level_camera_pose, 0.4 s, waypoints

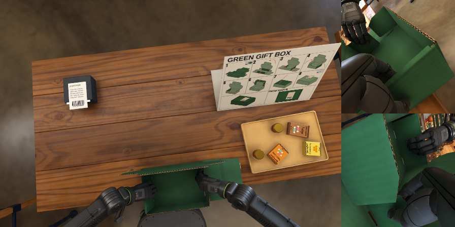R 126 1025 -100, -17 85 49, -98 -9 -17, 0, tips 12 33 104, 17 44 105, 4 43 104, -10 42 101, -23 44 92. L -106 1030 -167, 0 100 0, -99 0 -12, 20, tips 13 -27 103, 17 -59 105, 3 -60 105, -11 -60 102, -23 -59 91. Base. Camera 1851, 0 99 16, 100 0 0
R532756225483585549402491483000t500500500i500500500m500500500r500500500l500500500 L474758208500600500401500488020t500500500i500500500m500500500r500500500l500500500 B500500500

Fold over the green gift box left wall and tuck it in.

Rt500518492i500488495m500497498r500498499 L473759208500600500401500488004t502485495i500513497m501507498r500503499l500502500
